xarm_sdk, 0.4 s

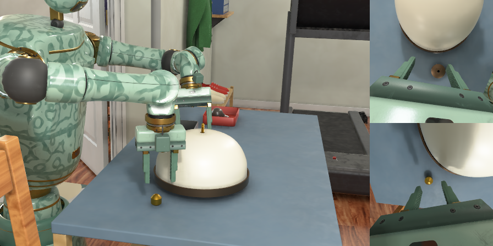R 498 -316 70, 0 0 -100, 93 36 0, 50. L 528 3 91, 16 -44 -89, -98 -19 -8, 78. Base. Camera 732 -1356 526, -16 94 -29, 98 17 2
right.set_servo_cartesian([497.6, -316.0, 70.5, -179.9, 0.1, 110.8])
right.set_gripper_position(384)
left.set_servo_cartesian([527.7, 2.9, 90.5, -174.8, -27.3, -81.4])
left.set_gripper_position(605)
base.move(0.0, 0.0, 0.0)

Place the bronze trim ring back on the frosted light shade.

right.set_servo_cartesian([489.5, -317.8, 57.6, -179.8, 0.0, 112.8])
left.set_servo_cartesian([487.6, 28.3, 65.1, -179.0, -51.8, -71.6])
left.set_gripper_position(582)
base.move(0.0, -0.1, 0.0)
